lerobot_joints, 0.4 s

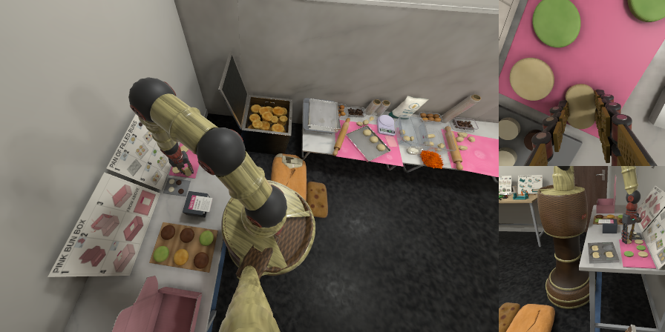R joints 5 41 32 89 0 18 -149, 572 -51 27, 0 0 -100, -59 -81 0, 34. Torso joints 339. Base. Camera 12 138 1030, 23 -37 -90, -85 -53 0
{"j1.pos": 5.4, "j2.pos": 40.7, "j3.pos": 31.8, "j4.pos": 89.5, "j5.pos": -0.4, "j6.pos": 17.8, "j7.pos": -148.6, "grip.pos": 26, "t1.pos": 339.2, "forward.pos": 0.0, "left.pos": 0.0, "turn_left.pos": 0.0}

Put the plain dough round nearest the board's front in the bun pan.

{"j1.pos": 6.7, "j2.pos": 37.4, "j3.pos": 31.7, "j4.pos": 91.9, "j5.pos": -0.6, "j6.pos": 18.8, "j7.pos": -149.7, "grip.pos": 26, "t1.pos": 339.2, "forward.pos": 0.1, "left.pos": 0.0, "turn_left.pos": 0.0}
